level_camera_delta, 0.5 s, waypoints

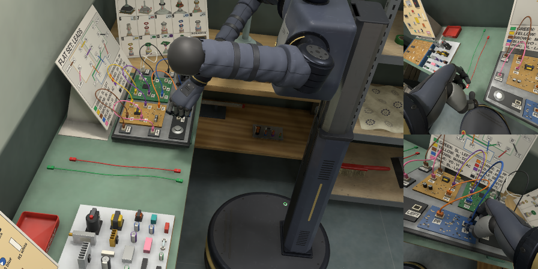R 4 1077 1497, -9 96 -25, -98 -4 20, 0, tips 15 38 124, 16 55 125, 7 45 63, -10 43 56, -22 41 51. L -2 945 1210, 2 95 30, 72 -22 66, 12, tips 17 -27 106, 17 -65 108, 7 -44 74, -10 -40 66, -21 -39 60. Base. Camera 1899, 5 65 76, 100 -7 0

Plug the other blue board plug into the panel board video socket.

R500503500500500499500t503521492i505479490m500500501r500500500l500500501 L514583389472450494498t500498501i500500500m500500500r500500500l500499500 B500500500
